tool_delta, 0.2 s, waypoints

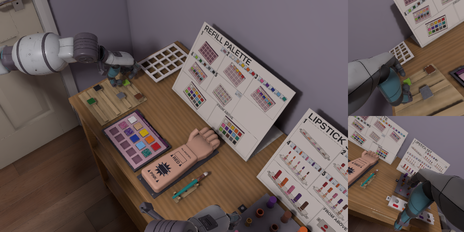R 79 902 286, 0 100 0, 83 0 55, 119, tips 21 -14 152, 30 130 154, 6 130 155. L -194 1053 947, 0 100 -1, -79 -1 -61, 16, tips 24 -32 133, 26 -84 135, 9 -54 93. Camera 1083, 0 81 59, 100 0 0

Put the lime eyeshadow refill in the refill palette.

R500500500 L501502507500500499501t500500500i500500500m500500500
